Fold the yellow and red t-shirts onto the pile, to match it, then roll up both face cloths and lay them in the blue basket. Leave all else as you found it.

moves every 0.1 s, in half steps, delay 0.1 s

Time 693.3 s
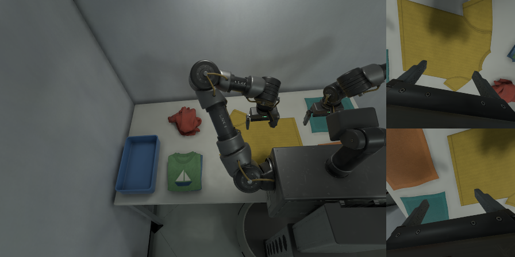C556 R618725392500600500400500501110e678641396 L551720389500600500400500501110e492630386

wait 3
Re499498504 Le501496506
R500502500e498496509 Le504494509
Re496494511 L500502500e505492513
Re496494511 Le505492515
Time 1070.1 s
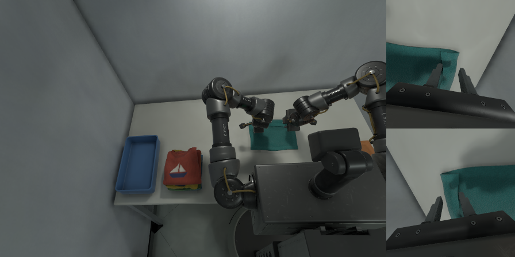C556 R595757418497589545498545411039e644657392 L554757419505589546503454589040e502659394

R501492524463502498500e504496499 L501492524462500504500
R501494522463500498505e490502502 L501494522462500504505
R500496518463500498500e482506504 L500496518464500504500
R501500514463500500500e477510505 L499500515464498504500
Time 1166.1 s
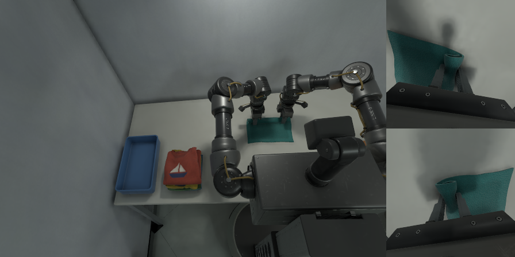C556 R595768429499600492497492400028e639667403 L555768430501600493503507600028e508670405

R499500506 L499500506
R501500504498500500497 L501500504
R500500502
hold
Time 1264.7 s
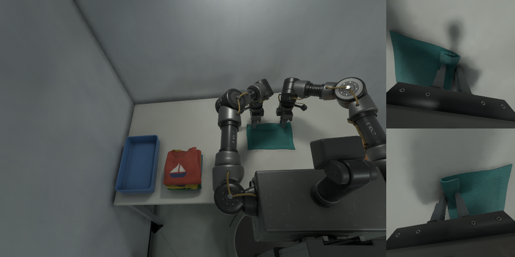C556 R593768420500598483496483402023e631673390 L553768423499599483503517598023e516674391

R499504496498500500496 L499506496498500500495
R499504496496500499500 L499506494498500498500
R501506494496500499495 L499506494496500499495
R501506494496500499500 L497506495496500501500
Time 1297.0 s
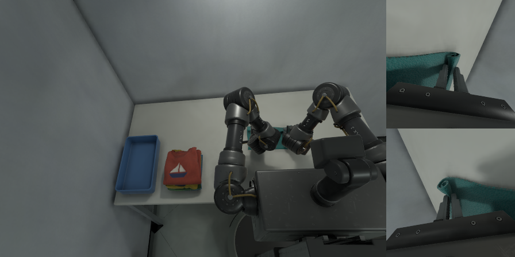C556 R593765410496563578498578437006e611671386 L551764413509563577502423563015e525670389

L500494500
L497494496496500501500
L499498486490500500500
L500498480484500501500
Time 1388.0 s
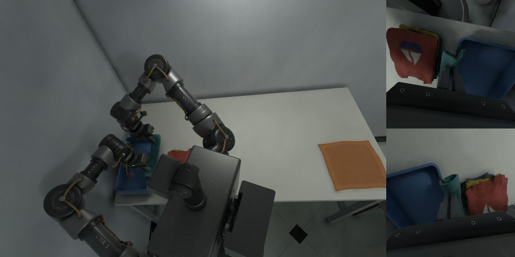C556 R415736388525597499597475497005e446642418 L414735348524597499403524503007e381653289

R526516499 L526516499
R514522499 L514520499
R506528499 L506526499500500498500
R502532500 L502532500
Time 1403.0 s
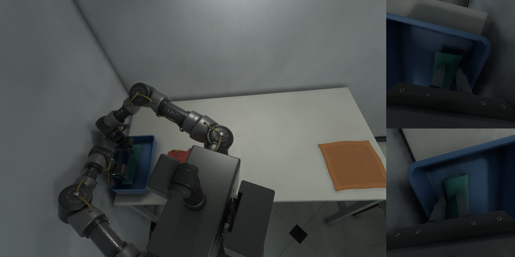C556 R373761389504600500600496496026e424665405 L371761349504600500400504504026e379667292

R504472499501500504500 L504472499499500504500
R506470499 L506470499e507470496
R508466500499500504500 L508466500501500504500
R510464500501500504500 L510466500501500504500
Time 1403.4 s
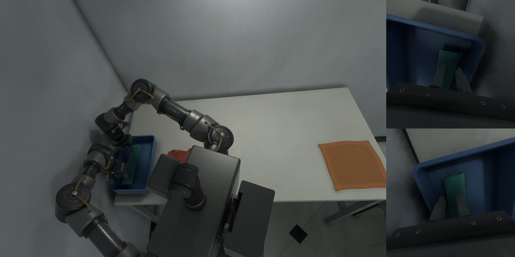C556 R374755389502600500600498496026e426662407 L372755349502600500400502504026e380663292

R508478500501500504500 L508476498501500504500
hold
R500500500
hold
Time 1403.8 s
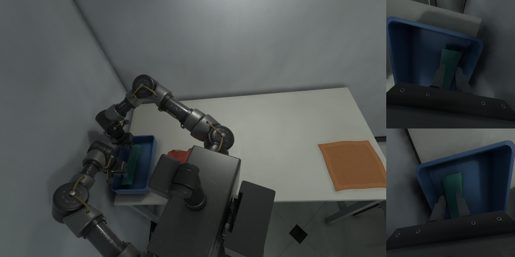C556 R375751389500600500600500496026e429658409 L373751349500600500400500504026e380659291

hold
R517472492500506500504e513474503 L513472493500506500504
R534444485500512500508 L524444487500510500508
R546430478500514500500 L526430480500514500500
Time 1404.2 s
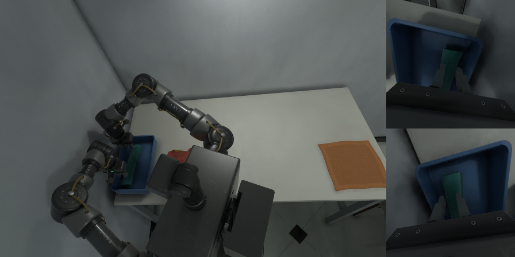C556 R376748389500600500600500494026e429657409 L374748349500600500400500506026e380658290

R550438475500516498507 L526438478498516500509
R547452472500522498500 L520452477498524500500
R545462470500530498500 L514462479500530500500
R548466465500534500500 L511466475500534500500
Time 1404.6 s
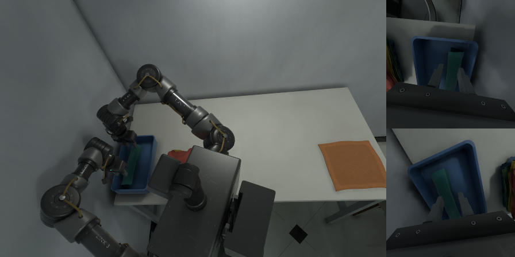C556 R386737384500600500598500481035e436649412 L379737344499600500402500519035e381648286

R549466459500536500500e522474506 L513466475500534500500
R552468454500536500500e522460495 L513468473500536498500
R551470452498536498503e520456490 L513470473500536498503
R552474448498536498500 L508474470500536500500
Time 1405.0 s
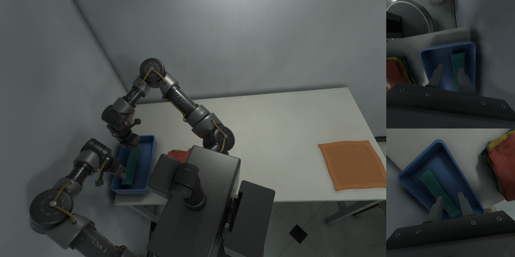C556 R394731377499600500592501460035e440643413 L381731340500600500408500539035e381641280

R552476444500536498500 L508478468500536500504e504466471
R553482440500536498500 L508482468500536500500
R552484438500536500500 L505484466498534500500
R553488434500534500500 L503488465500534500500
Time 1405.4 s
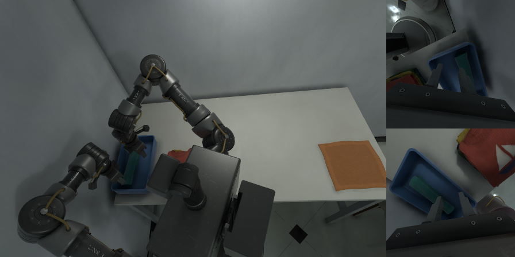C556 R406726364500600500577500437038e442637411 L383726333500600500423500563039e382635274

R551492434500532500500 L501492465500532500500
R535498454498522498500 L501496475500522500500
R514500481
hold
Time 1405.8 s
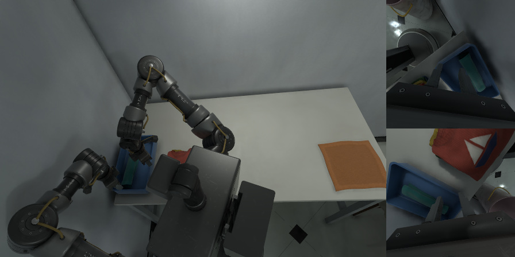C556 R414725354500600500565500424038e440635407 L383725327499600500436499576039e381632269

hold
hold
L500500498 B497500500
B488500500
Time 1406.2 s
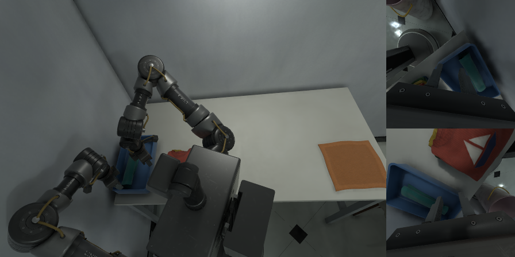C556 R414725354500600499565499424038e440635407 L383725328499600500435500576039e381632269

B475500501
B462500501
B451500502
B443500502
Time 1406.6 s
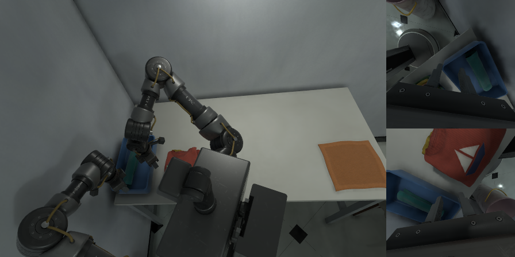C556 R425725350500600499564499423038e449635404 L393725324500600500436500577039e389632266

B437500502
B433500502
B433499501
B436499501
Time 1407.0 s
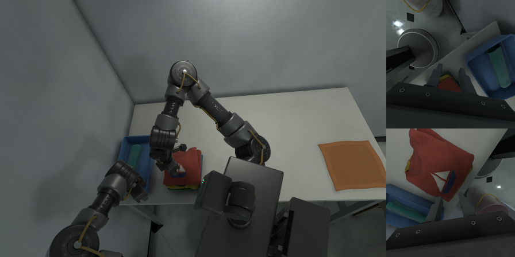C556 R449725340500600499565499424038e472635394 L418725313500600500435500576039e413632256

B440500500
B449500498
B460500499
B472500500
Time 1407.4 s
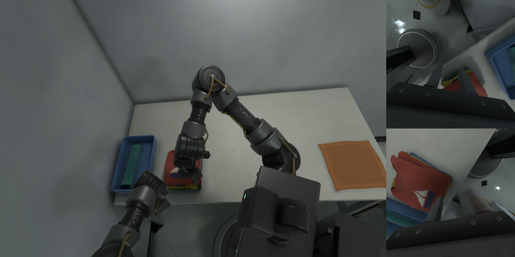C556 R471725330500600499565500424038e495635385 L440725304499600500435499576039e435632246

B485500500
B495500499
B501500494
B501500488
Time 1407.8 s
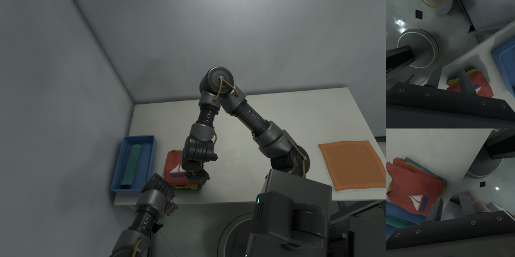C556 R476725328500600499565500424038e502635382 L445725302499600500435499576039e443632243

B500500482
B500500477
L504498501 B500500471
B500500466
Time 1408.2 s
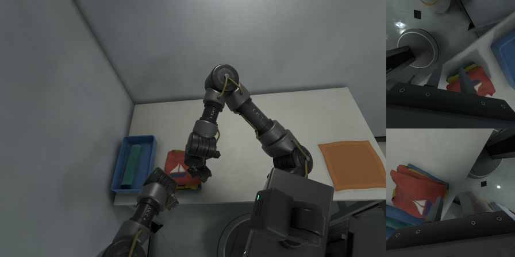C556 R480725333500600499561500420038e507635384 L447725308499600500439500579039e442632248

B500500462
R502500502 B500500457
B500500452
L502500500500502500500 B500500447
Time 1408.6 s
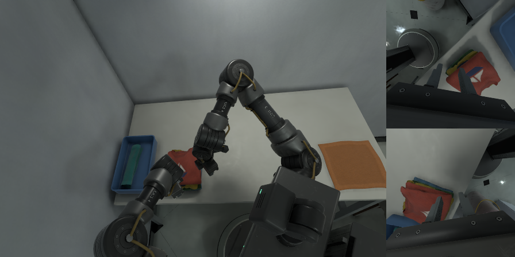C556 R488725341500600499551499414038e520635388 L453725320500600500449500586039e441632260

B500500443
R500500502500502500500 B500500439
B500500435
B500500431
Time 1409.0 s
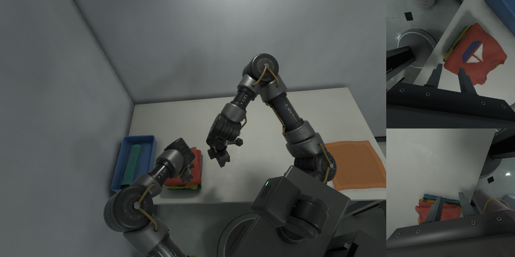C556 R502725351500600499535499406038e541635392 L464725336500600500465500594039e442632278

B500500427
B500500423
B500500420
B500500418
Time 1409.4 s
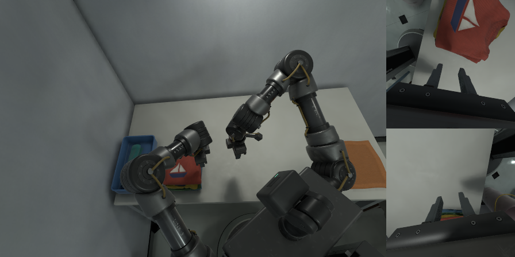C556 R523725359500600499515499401038e569635392 L482725353500600500485500599039e448632301

L502498500 B500500416
B500500414
B500500412
L500500500 B501500411
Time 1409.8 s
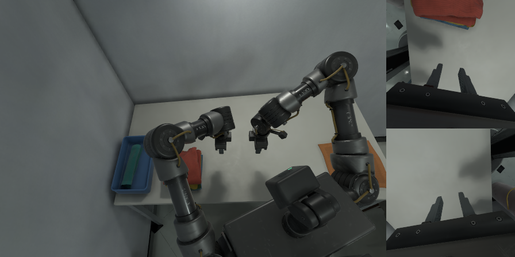C556 R547725364500600499490499400038e600635384 L507725368500600500510500600039e461632325

B501500411
B500500409
B500500408
B500500409
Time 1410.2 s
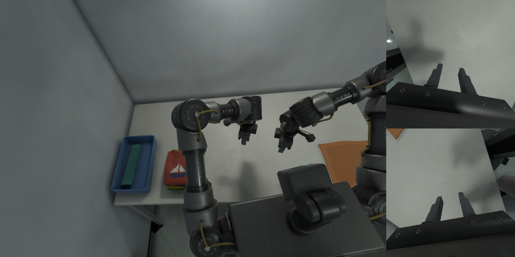C556 R574725362499600499465499406038e629635368 L535725377500600500535500594039e480632347

B500500408
B500500409
B500500411
B500500413
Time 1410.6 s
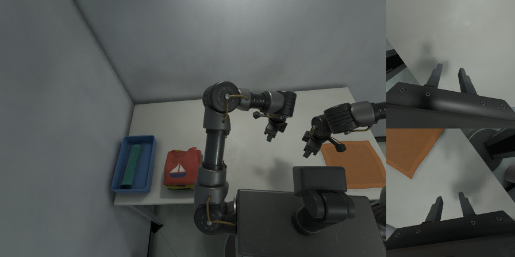C556 R599725353499600500442499419038e655635345 L566725377500600500558500581039e505632362

B500500413
B500500415
B500500419
B500500421
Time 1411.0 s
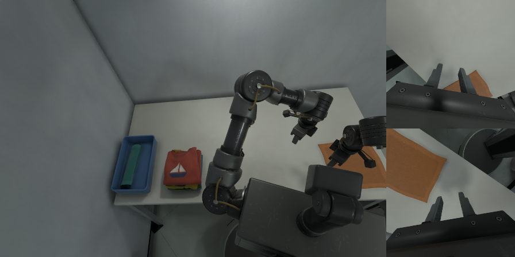C556 R620725339499600500424499435038e672635318 L594725370500600500576500565039e531632371

B500500425
B500500428
B500500431
B500500436
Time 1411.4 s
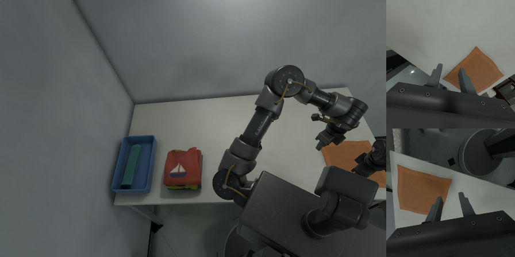C556 R635725323499600500412499453038e681635290 L616725359500600500588500547039e556632373

B500500439
B500500443
B500500448
B500500452
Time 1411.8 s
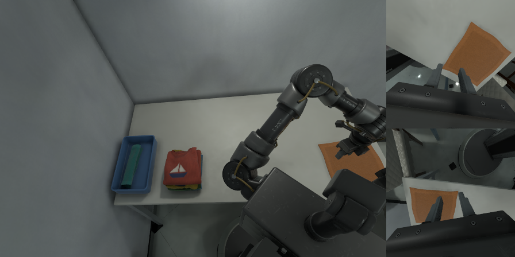C556 R645725308499600500405499469038e684635267 L632725347500600500595500531039e576632371

B500500458
L498500502 B500500463
R498500502 B500500469
B500500473
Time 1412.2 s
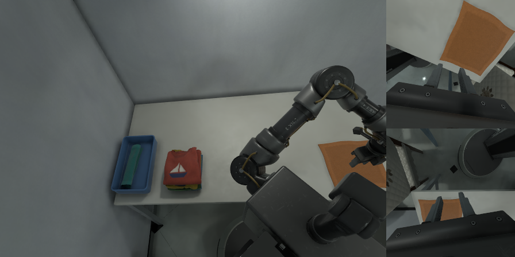C556 R650725297499600500402499480038e684635251 L642725337500600501598500520039e589632367

B500500479
B500500485
R498498500500498500500 L498500500500498500500 B500500490
hold
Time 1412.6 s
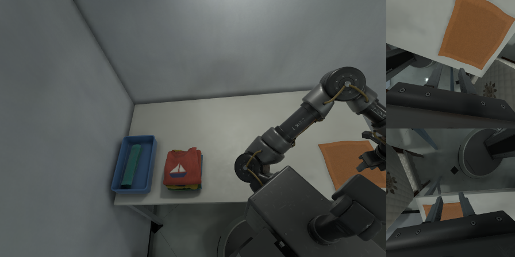C556 R652725292499600500401499486038e683635242 L646725332500600501599500514039e596632365

hold
hold
R493518524500502500500 L497518525500502500500 B500500500
R488534550500506500500 L496534550500506500500
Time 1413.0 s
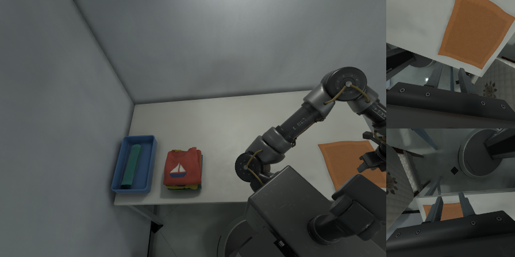C556 R651725291499600500401499486038e683635241 L646725332500600500599500515039e597632365

R485546566500508500500 L494546567500508500500
R486546570500508500500 L494546571500506500500
R485546564500506500500 L493544565500506500500
R484544561500506500500 L493544563500506500500
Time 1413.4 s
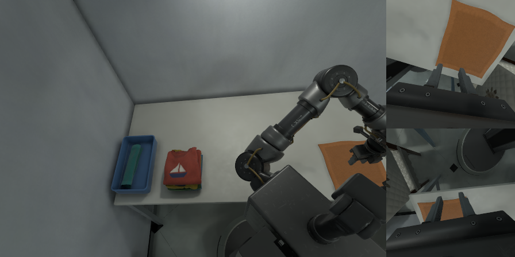C556 R649732302499600500401499490038e682641254 L645733343500600500599500510039e596637372

R484544561500506498500 L493544563500506500500
R483544565500506498500e475530565 L493544565500506500500e489524533
R483544565502506500500e474530561 L495544564500508500500e490524529
R485544564502508500500 L493544565500508500500
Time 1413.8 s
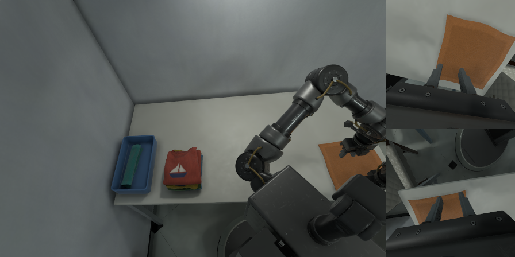C556 R645743316500600499400500495038e677648268 L643743357500600500600500506039e594642380

R487544562502508500500 L495544562500506500500e488544541
R485544563500506500500 L495544564500506500500e487548544
R485544564500506500500 L493546563500506500500e484548542
R484542561500506500500 L492542561500506500500e485548538
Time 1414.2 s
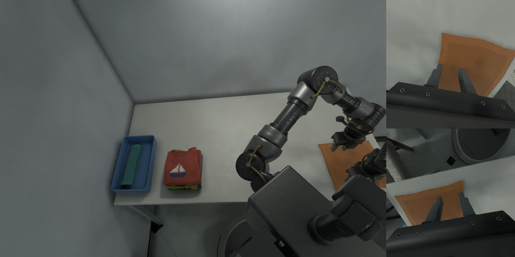C556 R642751329500600499400500499038e672655280 L642752370500600500600500501039e591650387

R490528539 L496526540e489532525
L499508516502502500500e494514511
Le498502502
hold
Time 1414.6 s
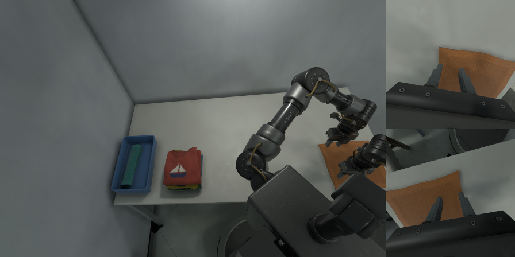C556 R641756336500600499400500502038e667660287 L642756377500600500600500498039e589657392

hold
L500502500
hold
hold
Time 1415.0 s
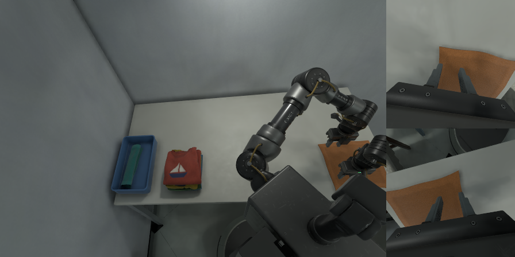C556 R641756336500600500400500502038e667660286 L642756377500600500600500498039e589657392

L502500498
hold
hold
hold
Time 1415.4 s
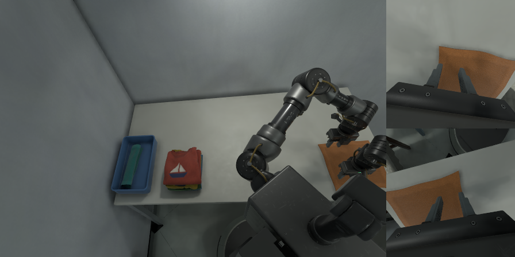C556 R641756336500600500400500502038e667660286 L642756377500600500600500498039e590657392

hold
R500514498 L498514500
R498528500 L498526500
R498538500502500498500 L498536500498500498500
R500536500 L500534500
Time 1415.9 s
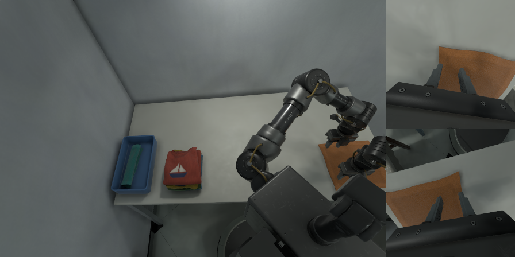C556 R641759335500600500400500502038e667662287 L641759376500600500600500498039e590659393

R500536498 L498536498
R498534498500502500500 L498532498
R500522498 L498522498
R500508500
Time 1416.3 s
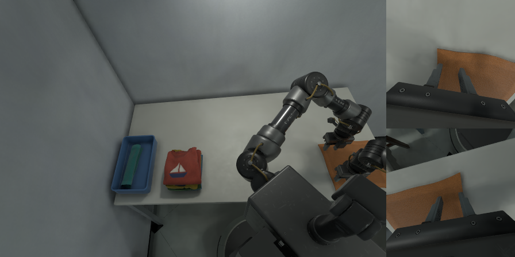C556 R641766335501600500400501502038e667668288 L641766376500600499600500498039e591664394

hold
L500498500
hold
R500502500 L500502500
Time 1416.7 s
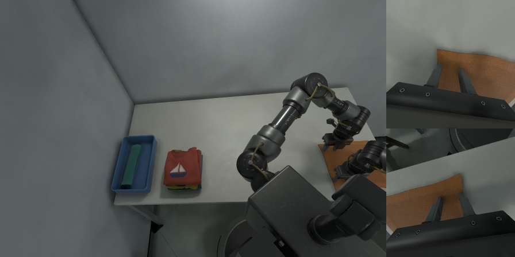C556 R641767335501600500400501502038e667668289 L641767376500600499600500498039e591665394

R500504500 L500504500
R500508500 L500508500
R500508500 L502508500
R500508500500498500500 L500510500
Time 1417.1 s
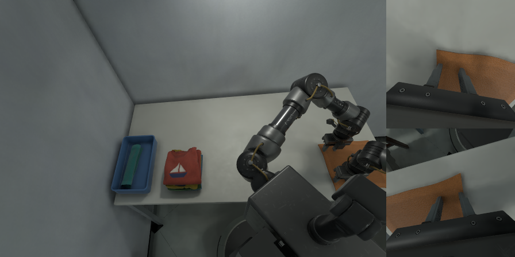C556 R641768336501600500400501502038e667669289 L641768377500600499600499498039e591665394

R500508500 L500508500
R500510500 L500508500502500500500
R500498500 L500500500500500500500
R500498500
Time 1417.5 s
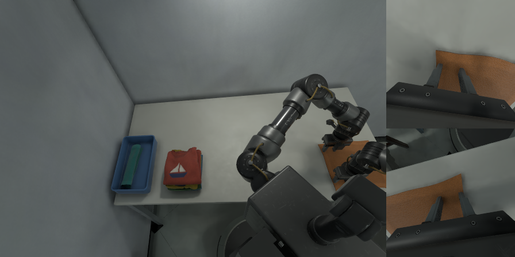C556 R641769336501600500400501502038e667670289 L641769376501600500600499498039e591666394

hold
hold
hold
hold
hold
